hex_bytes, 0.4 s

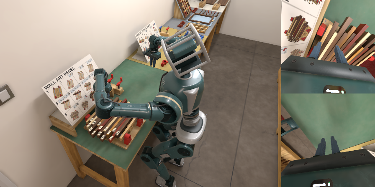R 101 836 1236, 0 100 0, -76 0 65, 18. L -243 898 922, 0 100 1, 98 0 -22, 44. Base. Camera 1059, 0 68 73, 100 -1 0

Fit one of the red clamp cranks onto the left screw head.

800800800800800800D598008008008008008009897F277E7AA
